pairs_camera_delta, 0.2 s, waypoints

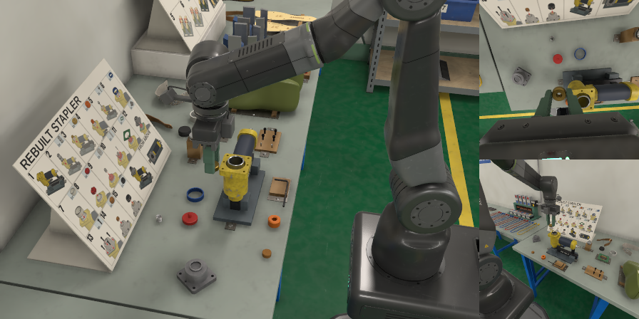R -57 6 1097, -1 78 62, 20 -61 77, 28. Base. Camera 1673, 1 -78 -62

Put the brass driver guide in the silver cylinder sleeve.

position x=+35 y=-24 z=+22 rotation rx=+0.3 ry=+0.2 rz=-0.2 grip=-2
